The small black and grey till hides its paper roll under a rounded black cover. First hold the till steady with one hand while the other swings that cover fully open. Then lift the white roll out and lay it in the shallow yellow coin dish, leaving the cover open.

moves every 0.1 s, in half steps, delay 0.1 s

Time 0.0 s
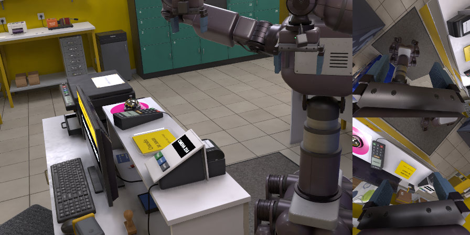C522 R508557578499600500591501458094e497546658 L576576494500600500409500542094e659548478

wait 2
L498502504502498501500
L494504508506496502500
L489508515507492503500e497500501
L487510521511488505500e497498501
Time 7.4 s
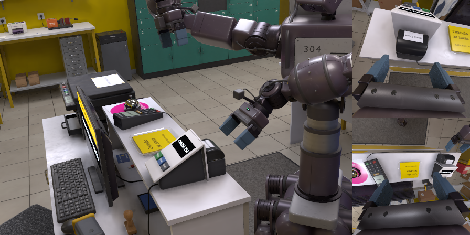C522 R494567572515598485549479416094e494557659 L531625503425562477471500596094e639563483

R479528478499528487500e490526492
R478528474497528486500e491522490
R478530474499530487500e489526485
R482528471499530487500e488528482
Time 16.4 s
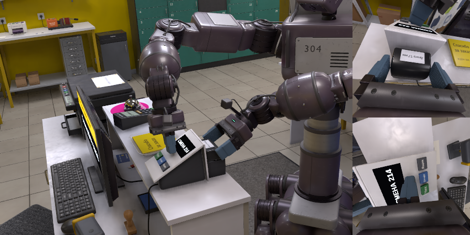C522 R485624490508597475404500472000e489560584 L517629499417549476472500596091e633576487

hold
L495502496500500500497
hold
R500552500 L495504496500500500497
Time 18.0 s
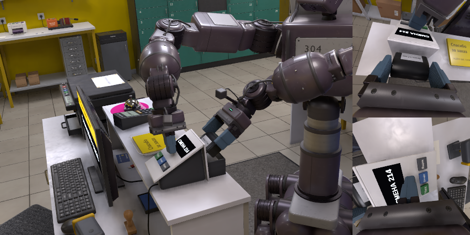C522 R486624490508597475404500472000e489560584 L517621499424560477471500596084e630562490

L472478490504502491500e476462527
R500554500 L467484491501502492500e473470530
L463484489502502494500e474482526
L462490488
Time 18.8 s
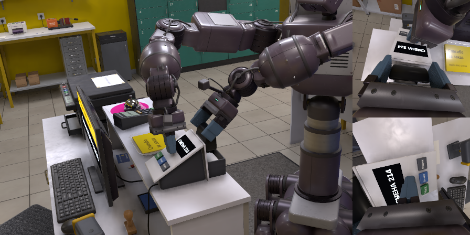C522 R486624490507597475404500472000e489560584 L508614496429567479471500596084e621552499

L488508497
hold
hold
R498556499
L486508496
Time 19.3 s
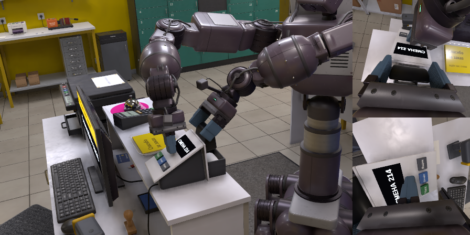C522 R486624490507597475404500472000e489560584 L508614496429567479471500596084e621552499

L483508495
L481508494
L481510494
L493506495500500500500
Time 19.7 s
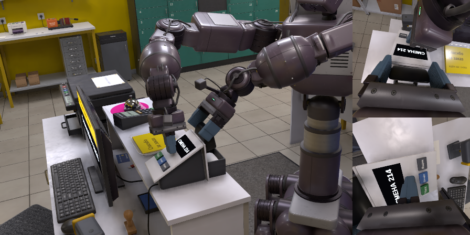C522 R486624490508597475404500472000e489560584 L507614496429567479471500596084e620553500

hold
hold
hold
hold
hold
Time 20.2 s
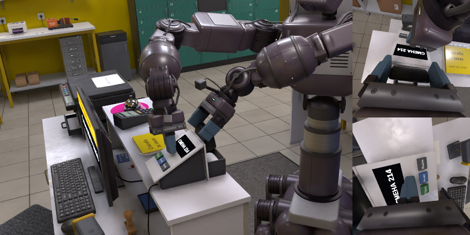C522 R486624490508597475404501472000e489560584 L507614496429567479471500596084e620553499

L493506495501500498510
hold
hold
hold
hold
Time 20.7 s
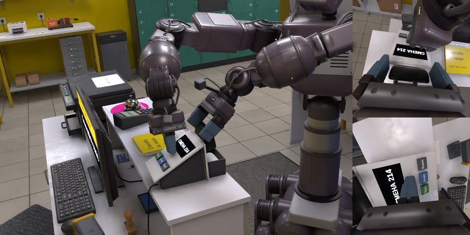C522 R486624490508597475404501472000e489560584 L507614496429568479472500596094e620553500

L504508495501500498500
L515514500502500496500
L531518504503500493500
L540524508505500489500
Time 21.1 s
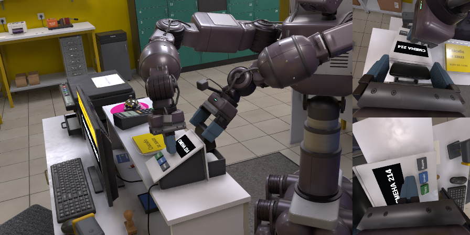C522 R486624490508597475404501472000e489560584 L509615496431569479472500596094e621552499

L546524508503500488500
L547526511504500486500e523482486
L542524509505500489500e519480491
L532522507504500491500e516484494
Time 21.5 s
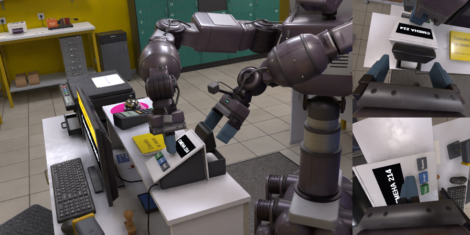C522 R486624490508597475404501472000e489560584 L520619499436575481472501596094e626549495

L519516501e512496492
L505508498502500496500e504502495
hold
L493504495
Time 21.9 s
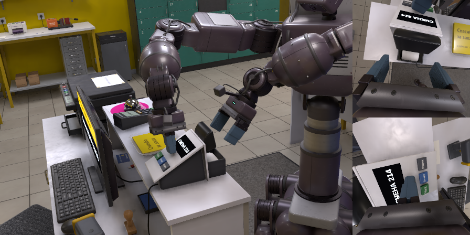C522 R486624490508597475404501472000e489560584 L524620501439577482471500596094e629548494

hold
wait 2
L492508492
L490510492
L490510492
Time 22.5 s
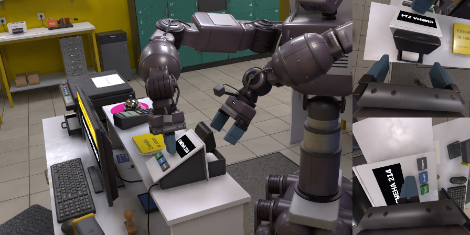C522 R486624490508597475404501472000e489560584 L524620500439577482471500596094e628548494

hold
hold
L496510490499498508481
L498516484499496517500
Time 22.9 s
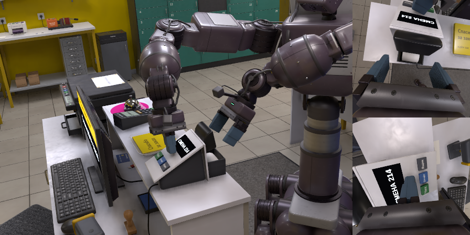C522 R486624490508597475404501472000e489560584 L524621500439577482472500596094e628548494

L500524480500496526500
L498524478500496532500
L498526478498496536500
L497524475498494536500
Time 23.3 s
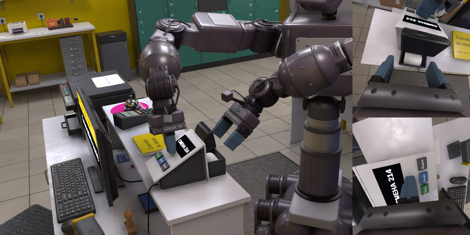C522 R486624490508597475404501472000e489560584 L524624497427565479469496595075e633557488

L497526475498494536500
L495524476498496536500e543618481
L482526475499496530500e523600497
L466526477498498521500
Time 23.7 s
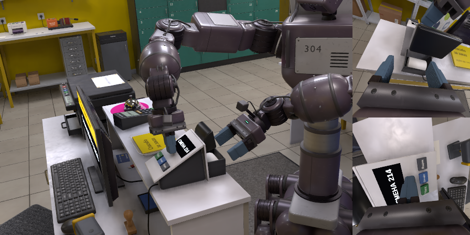C522 R486624490508597475404501472000e489560584 L525629493414544475467489594075e642580481

L456526482497500512500
L455522483499500508500
L465518485
L474514489
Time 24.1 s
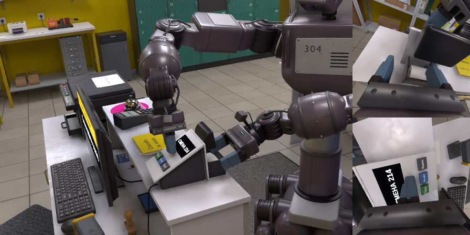C522 R486624490508597475404501472000e489560584 L518633490410534474468487594075e640593485

L486516492504500486500
L493518495508500475500
R500556500 L496514488507500479500
L498514480
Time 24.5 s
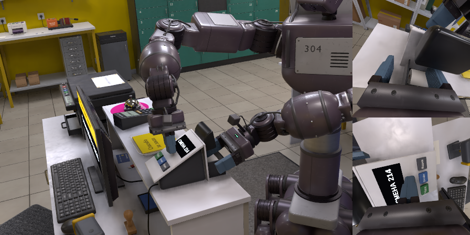C522 R485624490508597475404500472000e489560584 L515634489412541475467487594075e636588486

L500512474
L500512474498500499500
L501506483495500507500
L501500492494500515500
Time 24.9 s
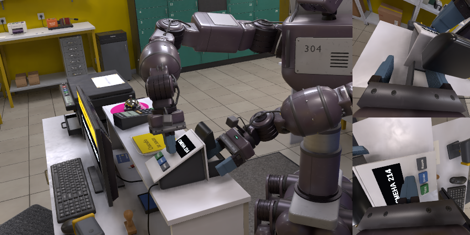C522 R485624490507597475404500472000e489560584 L515635486414545476467487593076e635585486

L506496496e521524491
L509494499496502498500
L509496504497504481500
L508500506500504470500
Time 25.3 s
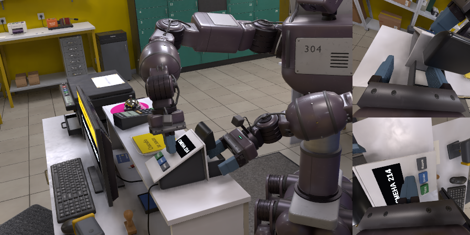C522 R485624490508597475404500472000e489560584 L517634485411539475468488594075e639588484

L506502502502502468500
L504504502505502472500
L500510500506502476500
L495510496504500480500
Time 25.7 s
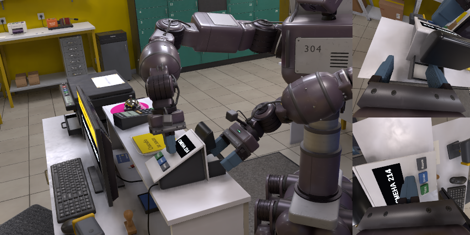C522 R485624490507597475404500472000e489560584 L520633487420556477468494595075e633569487

L490514494505500483500e461448536
L488512493505500489500
L487512495498500504500
L487510495494500519500e536578465
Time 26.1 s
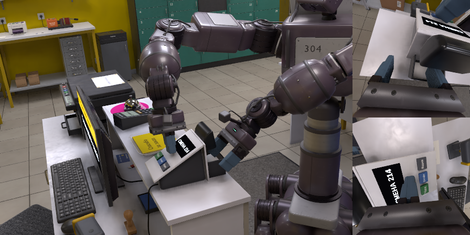C522 R485624490508597475404500472000e489560584 L519634487427565479468494595075e626559493

L489508491493500527500e545606458
L487506490491498531500
L484504491490498530500
L484504491490498530500
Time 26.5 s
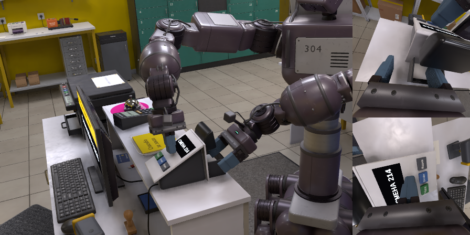C522 R485624490507597475404500472000e489560584 L517633487417551477469493595075e634576486

L483504489491500527500
L483506489493500521500
L486504492492500518500
L492500499491498516500
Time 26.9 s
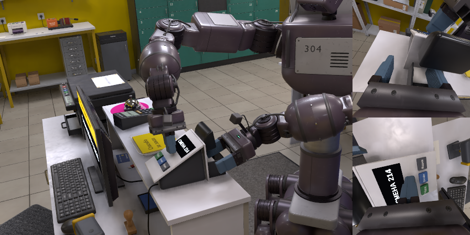C522 R485624490507597475404500472000e489560584 L515633486409533475471493595075e639594486

L497498512490500509500
L496498526492502499500
L493502532496502490500e483466499
L490506528499502482500e474444500
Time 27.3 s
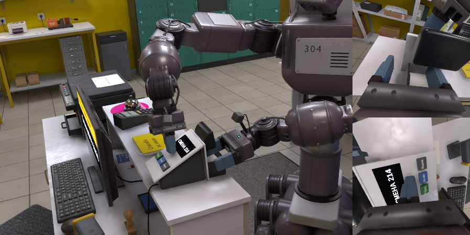C522 R485624490508597475404500472000e489560584 L515632489407526473471497596075e640600487

L490512513504500476500e469430502
L491518501508500471500e465420507
L492518494509500469500e460414512
L493518495509500469500e460416518
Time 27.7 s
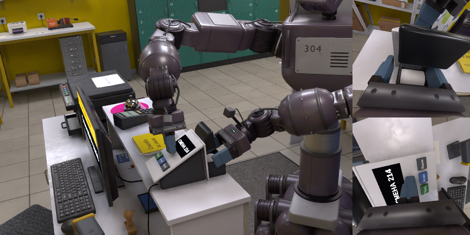C522 R485624490507597475404500472000e489560584 L514633494412540474472500596075e634587487

L493516495510500472500e463428521
L493514495507500477500e469444522
Le481468514
L495506496
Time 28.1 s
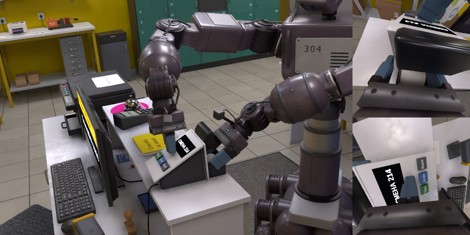C522 R485624490508597475404500472000e489560584 L513635493421557477472500596075e626572491

hold
hold
hold
L498504490501500498500
L500504485
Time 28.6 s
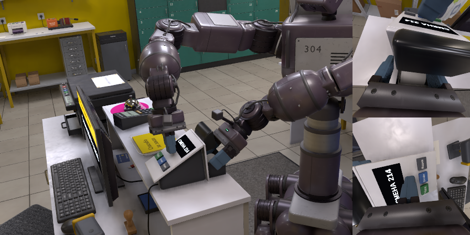C522 R485624490508597475404500472000e489560584 L513635493422558477472500596075e625571492

L504502486500500504500
L506500492498500510500
L510494491494500519500
L510490491491500527500
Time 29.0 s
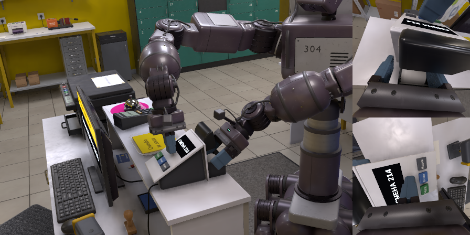C522 R485624490508597475404500472000e489560584 L514635493420556477472499596076e628573490

L513492490493498532500
L515492489494496534500
L514496486497496538500
L513500484501496539500
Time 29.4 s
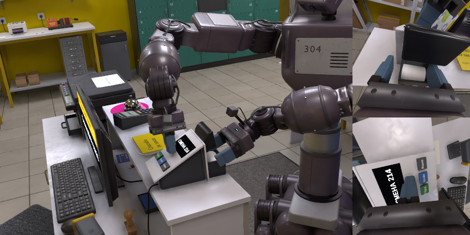C522 R485624490508597475404500472000e489560584 L517632494410537475472498596076e638589485

L512502481504494538500e547616517
L512502481504494538500e540610529
L508502480508496534500e533602535
L506500474510496528500e527586535
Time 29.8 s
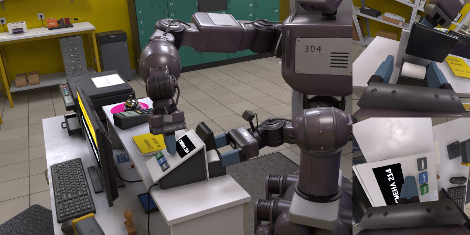C522 R486624490508597475404500472000e489560584 L519631493404512474472488595076e647613488

L506500470508496516500
L507498462
L507500457
L507506453
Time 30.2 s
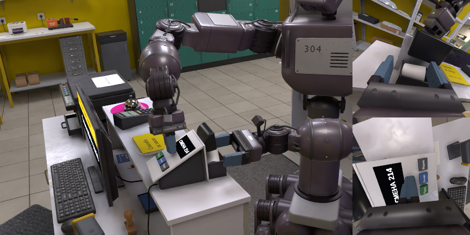C522 R486624490508596475404500472000e489560584 L521629491403500474475478594077e651624492

R498556504502500501500 L501506466495498502500
L499508465491498505500
L495510476488498508500
L489510489486498507500
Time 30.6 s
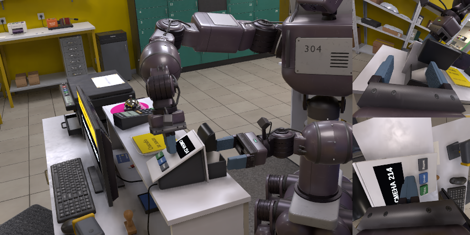C522 R486624490507596474404500472000e489560584 L523628484404497473474480595075e653625493

L488512497490498504500
L493512497496498500500
L496510500
L495508507
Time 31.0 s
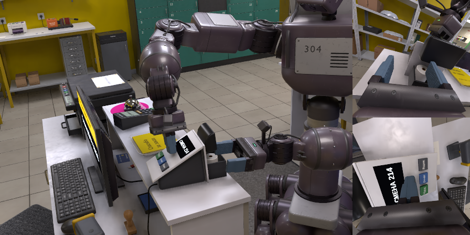C522 R486624490507596474404500472000e489560584 L522629483404491473474486596075e652632498

L492510514
L492510518e498496499
L492510518
L493508512
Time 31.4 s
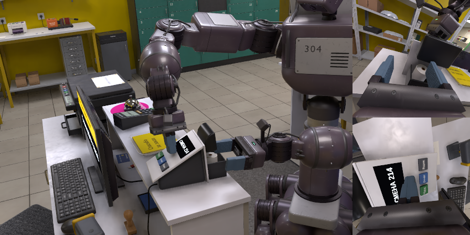C522 R486624490507596474404500472000e489560584 L522629486404491472474486595075e652631498

L493504506502500496500
L493500501500500494476
L496498505498500488500
L499498513495502481500
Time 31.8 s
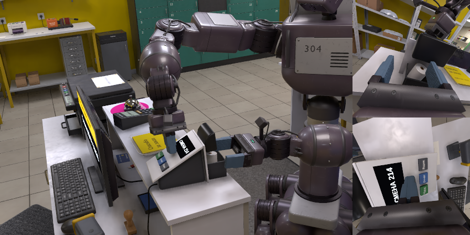C522 R486624490507596474404500472000e489560584 L521628488404493472473486595075e651629496

L501498518492502473500
L500500522491500468484
L498502521495500465500
L495504517502502464500e472390469
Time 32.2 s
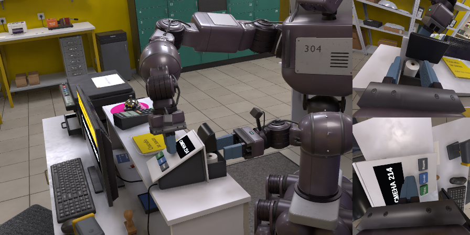C522 R486624490507596474404500472000e489560584 L522627492404507472472495596047e650614487

L494506510506502464500e468390478
L491508507508500464500e463396489
L491508507510500465500e462400497
L491508507510500465500
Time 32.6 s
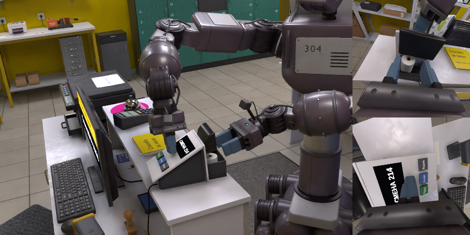C522 R486624490507596474404500472000e489560584 L522627496409531474472500596047e644592483

L491508507510500465500
L492508508510500465500
L493506506511500463500
L493506506512500466500
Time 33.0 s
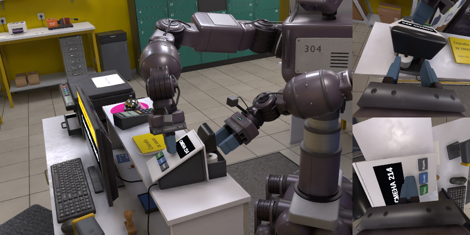C522 R486624490507596474404500472000e489560584 L521628498419554476472500596047e636573485

L493504506510500472500e462430534
L496508505507500477500
L496504500504498486500
hold
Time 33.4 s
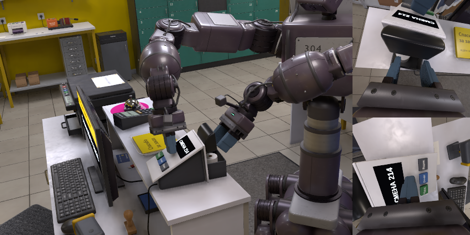C522 R486624490507596474404500472000e489560584 L521628499431570480472500596047e628558491

L495506496503500499500
hold
hold
hold
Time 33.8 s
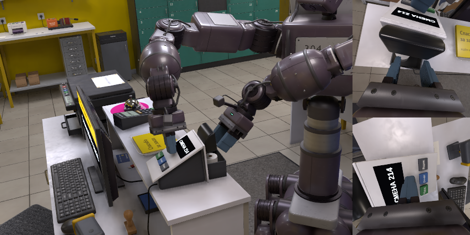C522 R486624490507596474404500472000e489560584 L521628500433572481472500596047e628558492

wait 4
L497504492500500506505
L500504485498500516500
L501506477496500524500
L501506472496500531500
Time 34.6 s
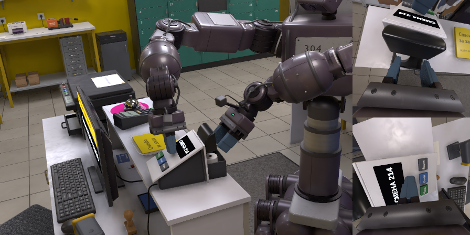C522 R486624490507596474404500472000e489560584 L521628499429568480472499596047e630560490

L501504472497502533500
L501504470497502533500
L501504470496500535500
L501504470496500535500
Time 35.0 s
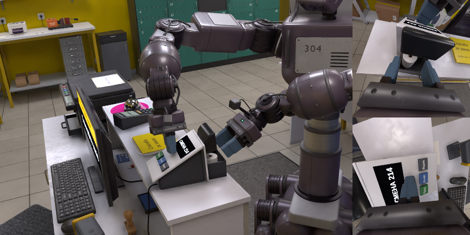C522 R486624490507596475404500472000e489560584 L523628494416550479473495596052e640576483

L503502473496500535500e550606495
L503502471496500535500
L503504473496502535500
L501504472497500533500
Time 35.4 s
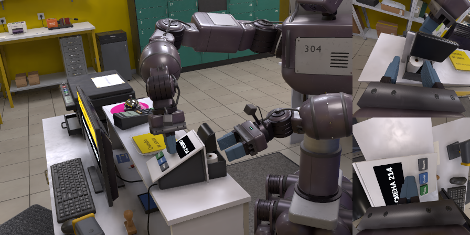C522 R486624490507596475404500472000e489560584 L524627489406526478475492596052e650598481

L491504479498500532500
L484506487499500528500
L480506492499500523500
L480506492499500519500
